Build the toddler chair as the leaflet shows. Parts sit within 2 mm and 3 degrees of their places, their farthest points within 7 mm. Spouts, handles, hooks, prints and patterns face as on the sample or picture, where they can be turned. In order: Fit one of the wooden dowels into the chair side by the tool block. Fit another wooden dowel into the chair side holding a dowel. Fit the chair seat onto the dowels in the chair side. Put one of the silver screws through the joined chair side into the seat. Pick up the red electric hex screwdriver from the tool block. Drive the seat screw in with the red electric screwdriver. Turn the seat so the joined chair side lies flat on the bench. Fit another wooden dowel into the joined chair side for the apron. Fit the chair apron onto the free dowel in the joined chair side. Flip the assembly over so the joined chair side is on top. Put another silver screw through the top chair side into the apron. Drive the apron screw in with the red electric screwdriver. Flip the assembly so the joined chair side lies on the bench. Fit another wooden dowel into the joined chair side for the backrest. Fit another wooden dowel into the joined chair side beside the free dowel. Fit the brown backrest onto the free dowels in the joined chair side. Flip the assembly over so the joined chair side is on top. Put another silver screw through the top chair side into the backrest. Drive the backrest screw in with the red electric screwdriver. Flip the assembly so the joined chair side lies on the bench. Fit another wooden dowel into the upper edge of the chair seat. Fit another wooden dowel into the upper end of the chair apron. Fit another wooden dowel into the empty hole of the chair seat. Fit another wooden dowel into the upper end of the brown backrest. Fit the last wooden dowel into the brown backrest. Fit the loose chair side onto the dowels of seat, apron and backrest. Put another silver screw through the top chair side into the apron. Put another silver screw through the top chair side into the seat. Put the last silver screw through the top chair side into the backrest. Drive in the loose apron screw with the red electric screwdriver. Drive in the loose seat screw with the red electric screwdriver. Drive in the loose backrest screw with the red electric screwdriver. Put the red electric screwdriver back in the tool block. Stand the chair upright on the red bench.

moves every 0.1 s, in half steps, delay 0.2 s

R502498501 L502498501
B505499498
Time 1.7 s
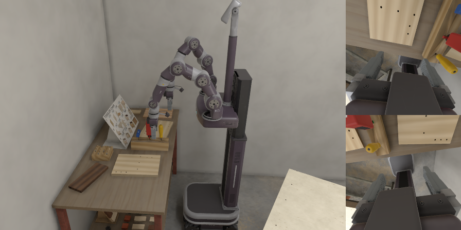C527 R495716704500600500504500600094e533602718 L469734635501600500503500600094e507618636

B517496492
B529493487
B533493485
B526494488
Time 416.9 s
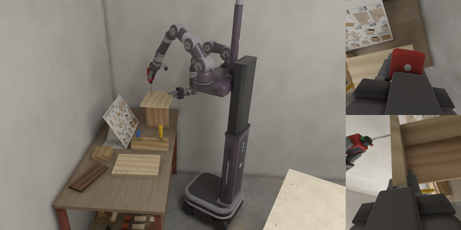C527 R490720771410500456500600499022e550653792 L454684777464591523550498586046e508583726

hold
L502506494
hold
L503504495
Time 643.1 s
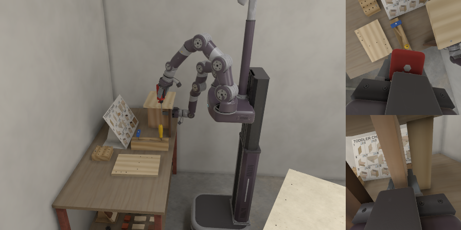C527 R478751753400499509509501600022e550686733 L480679666470594517558504581046e541580626

L518510387495482497500
L520512386496480495500
L519512385496480495500
L515512387493478496500
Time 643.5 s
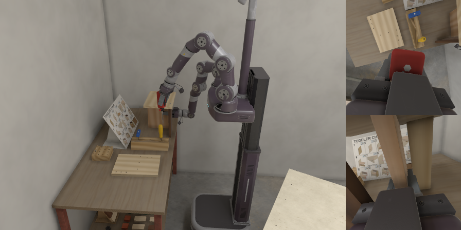C527 R478751753400499509509501600022e550686732 L482682641470595510547505588046e543576616

L510512387493476496500
L507514385496476495500
L504514385497474493500
L509514386496474492500
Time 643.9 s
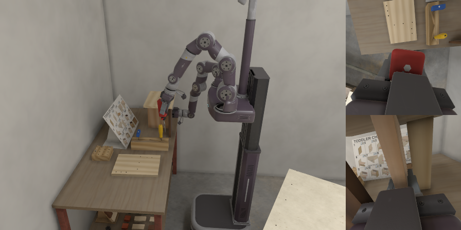C527 R478751753400499509509501600022e550686732 L485686617473596503532506595046e543575608

L515514387494474494500
L524514388496474495500
L530514390499472494500
L536514392500472493500
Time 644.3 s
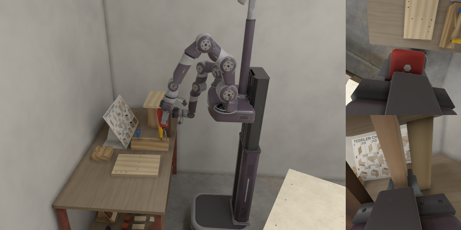C527 R478751753400499509509501600022e550686733 L487689593478597496514507599046e541576599

L544514395498474492500
L551514397498474492500
L558514402499472494500
L565514406502472494500
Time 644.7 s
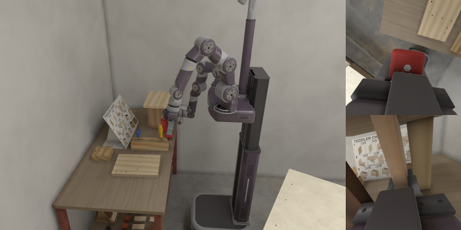C527 R478751753400499509509501600022e550686733 L495693570484598493494506600046e540578589

L572516413502472494500
L579516418502472494500
L584514424503472492500
L587514431503472492500
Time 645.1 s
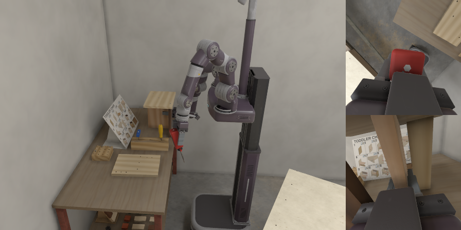C527 R478751753400499509509501600022e550686733 L507696552489599492476505597046e543579578

L593514437502472494500
L597514444503470495500
L601514452506470494500
L605514462506470494500
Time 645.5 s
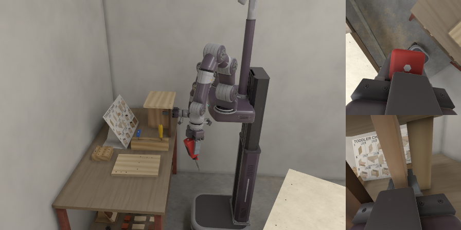C527 R478751753400499509509501600022e550686733 L526700537495600493456503590046e549581567

L604514473505472496500
L596514485505474496500
L583510495505478496500
L559506498504486498500
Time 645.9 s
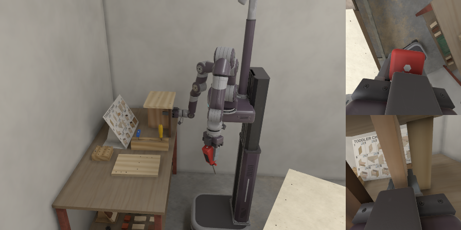C527 R478751753400499509509501600022e550686733 L550704529498600498436500576046e559583559

L538504501501490498500
L519500501
L506498502
hold
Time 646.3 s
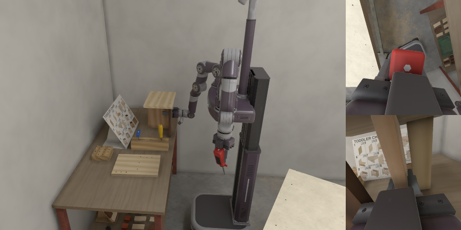C527 R478751753400499509509501600022e550686732 L561706529500600500428500569046e566584556

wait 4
L503498499
hold
hold
L501498498
hold
hold
Re497494505 L502504501e500504500
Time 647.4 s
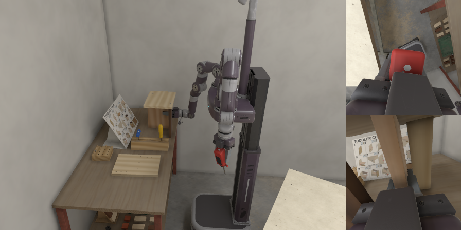C527 R478751753400499509509501600022e550686732 L562706529500600500428500569046e567584556

Re494494508 L502510501e500512500
R503496499e496494507 L503516499e500518500
Re497496505 L501520498e499522497
Re497496505 L501524498e498524492
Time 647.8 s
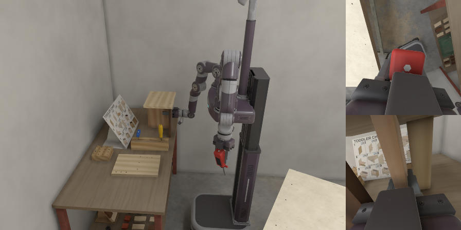C527 R479751753400500509509501600022e549686733 L562708529500600500428500569046e567586556

Re498498503 L503518499e499516494
Re499498502 L503508499e500508500
Re499498502 L503502499e501504503
Re499498502 L503502499e501504503
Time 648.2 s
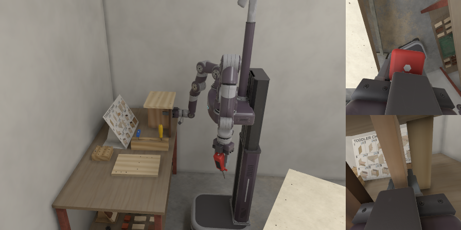C527 R479751753400500509509501600022e549685734 L562713529500600500428500569046e566591554

Re499500502 Le501504503
Re499500502 L503500499e501502503
L503502499e501508506
L503508499e501512506
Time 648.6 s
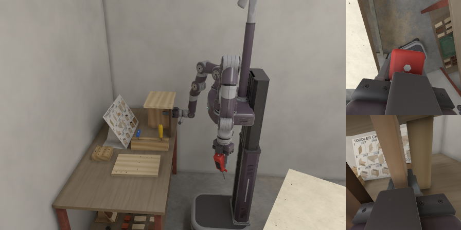C527 R479751753400500509509501600022e549685734 L562714529500600500428500569046e566592555

L503510499e501514503
R500496500 L503508499e499512502
L501506498e499510502
L501506498e500508500
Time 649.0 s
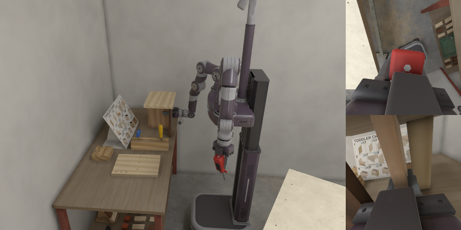C527 R479751753400500509509501600022e548685735 L562716529500600500428500569046e567594555

Le500506500
hold
hold
hold
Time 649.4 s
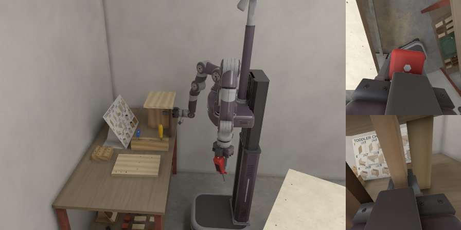C527 R479751753400500509509501600022e548685735 L562718529500600500428500569046e567596555

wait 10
R500498500500500500500
B500501499
R501498503 B500502498
R499498504 B500504498
R498498506500498500500 B500506497
R497498508 B500507496
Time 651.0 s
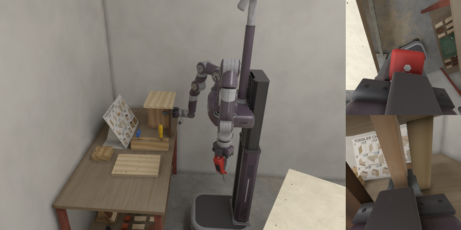C527 R479751753400500509509501600022e548685735 L561718528500600500428500569046e566596555

R496498507500498500500 B501508495
R494498508 B501509494
R493498510500498500500 B500510493
R492498512500498500500 B500511493
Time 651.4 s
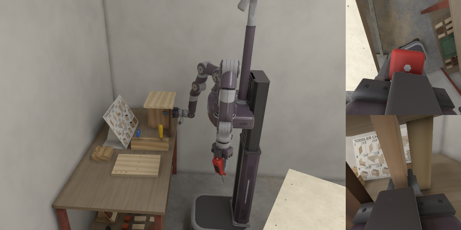C527 R479751753400500509509501600022e549686733 L560718526500600500429500570046e565596552

R494498513501498498500 B501513492
R493498514501498498500 B501513492
R493498514501498498500 B501514491
R492498516501498498500 B500515490
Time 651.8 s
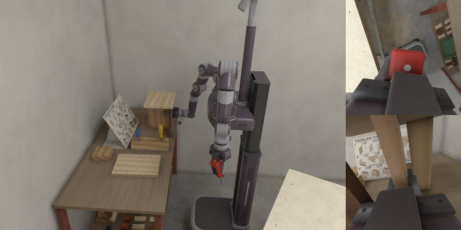C527 R479751753400499508508501600022e550687730 L556718522500600500430500572046e562596548

R491498518501498498500 B500516490
R492498516501498498500 B501516490
R493498517501498498500 B501516490
R491498518501498498500 B501516490
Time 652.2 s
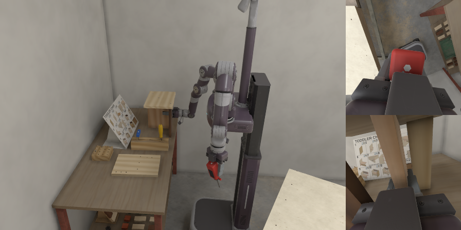C527 R479751753400499508508501600022e552688727 L552718516500600500433500574046e559596542

R491498518501498498500 B501516490
R491498518501498498500 B501517489
R491498518501498498500 B500517489
R492498519501498498500 B501516490
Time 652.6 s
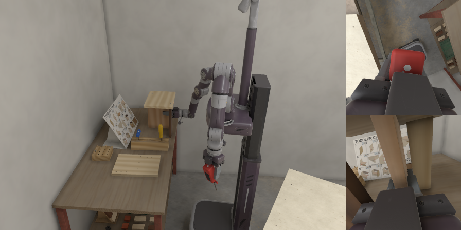C527 R478751753400499508508501600022e553690722 L547718510500600500435500576046e554596537

R493498517501498498500 B501515490
R493498517 B501515490
R493498517501500498500 B500515491
R494498516501500498500 B500514491
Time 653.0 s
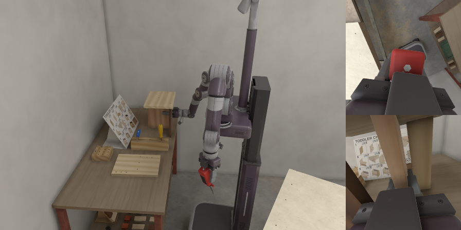C527 R478751753400499508508501600022e555693718 L541718505500600500437500578046e550596531

R496498514501500498500 B501513492
R496498514501498498500 B501512493
R494498513 B500511493
R495498511501500498500 B500510493
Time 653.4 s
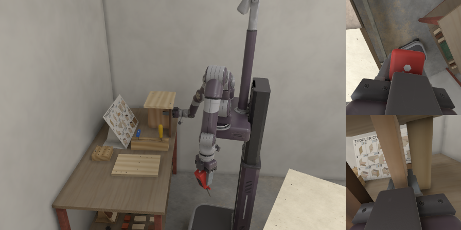C527 R479751753400499508508501600022e556696713 L537718500500600500440500580046e546596526

R498498511501500498500 B501509494
R499498509501500498500 B501507496
R500498507 B500506496
R498498506 B500505497
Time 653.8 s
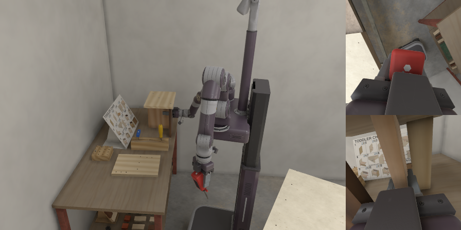C527 R479751753400499508508501600022e556698710 L533718497500600500441500581046e543596522

R501498506501500498500 B500503498
B500502499
hold
hold
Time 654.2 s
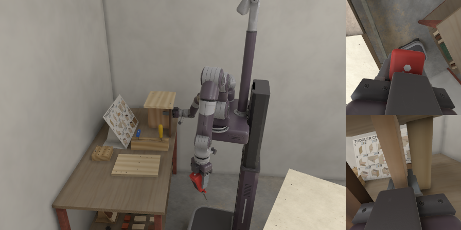C527 R479751753400499508508501600022e557699708 L532718495500600500442500581046e541596521

R503498499500500500500
L503498499
R503496499 L503500499
Re499494504 L503504499e502506501
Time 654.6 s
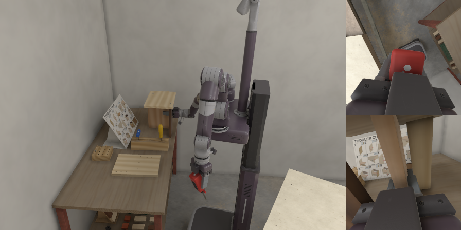C527 R479751753400499508508501600022e557699708 L531718495500600500442500581046e541596520

Re497494508 L503508499e502512504
Re496494509 L503512499e501514503
Re496494509 L501514498e499516502
Re497496508 L503518499e498518499
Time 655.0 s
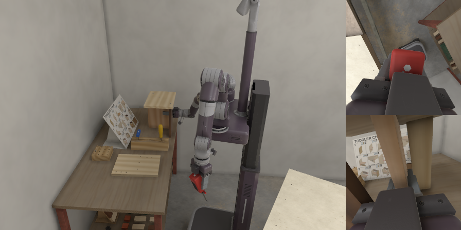C527 R479751753400499509509501600022e557699709 L532719495500600500442500581046e541597521

Re498498506 L503518499e499518494
Re499500504 L503510499e499510497
L503502499e501508506
L503502499e503508507
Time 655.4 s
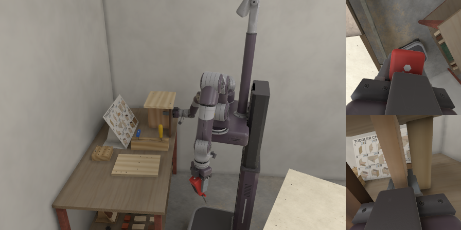C527 R479751753400500509509501600022e556697710 L532724495500600500442500581046e541601520

L503504499e501508503
Le500504500
hold
hold
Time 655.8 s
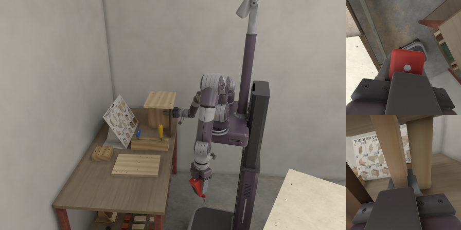C527 R479751753400500509509501600022e556697710 L532725495500600500442500581046e541603520

hold
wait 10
R503494499
R503488499
R503476499
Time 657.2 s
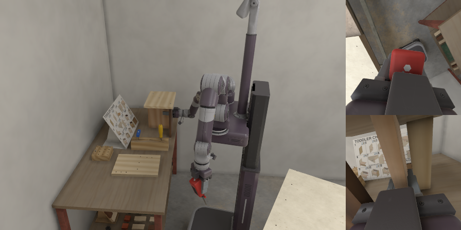C527 R479751753400499508508501600022e556697710 L532725495500600500442500581046e541603520

R502462501
R500448500
R501440498
R501434496506498506500
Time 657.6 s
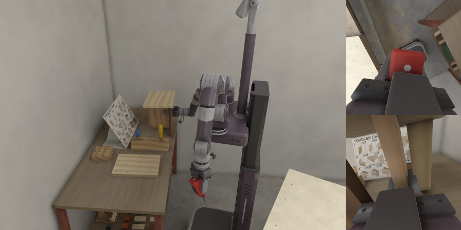C527 R479748753400502509509500600022e555692712 L531725496500600500442500581046e541603520

R499434497514498504500
R497440501524500504500
R497436498532498502500
R497436498538500504500
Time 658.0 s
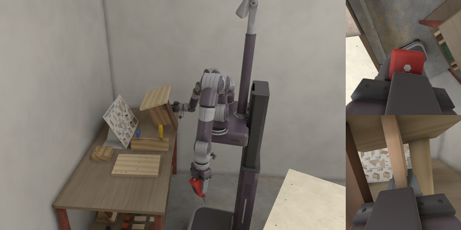C527 R479737753400502509508493599022e554680714 L532725495500600500442500581046e542603520

R496438495543498504500
R494440494545496508500
R494454494543500504500
R496462495540500505500
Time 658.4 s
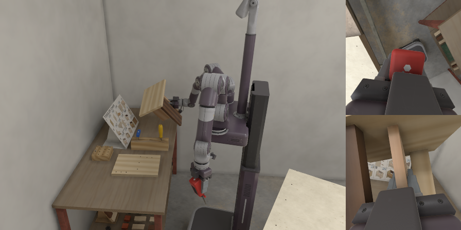C527 R478728752400503508506461592022e554670713 L532725496500600500442500581046e541603520

R497468493540498505500
R497476493543498504500
R497480493543500504500
R498484492539500507500
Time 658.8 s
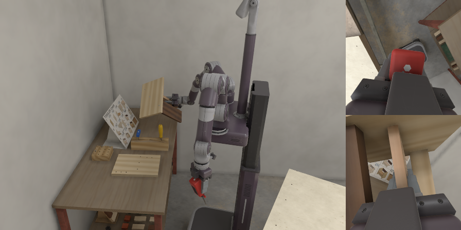C527 R477723751400503508503432573022e554665712 L532725496500600500442500581046e541603520

R498486492538500508500
R498488492539500507500
R497488493541500503500
R497486493540500505500
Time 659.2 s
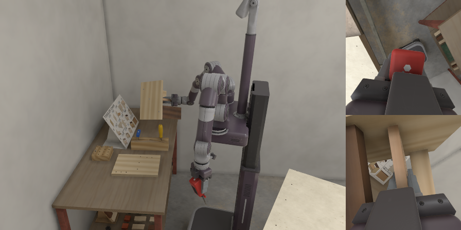C527 R476722751400501508503411546022e554666710 L532725496500600500442500581046e541603520

R498484492542500506500
R499486490542500506500
R498486492543498504500e502510487
R498488492543500504500e502512487
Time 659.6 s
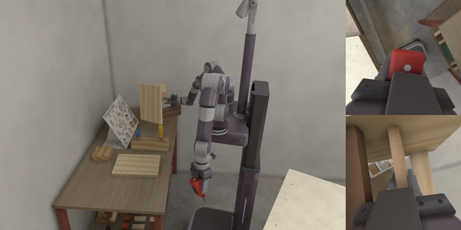C527 R475722750400501508500401513022e553667708 L532725496500600500442500581046e541603520

R497488493543500504500e499508490
R496486495542500506500e497502498
R497488493543498504500
R497486493543498504500
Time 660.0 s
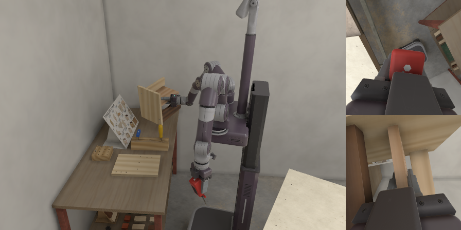C527 R474722749400501508497402479022e554668706 L532725496500600500442500581046e542603520

R498486492543500504500
R499488494544500505500e496492499
R499490494545498504500e495498504
R499494494544498503500e498508496
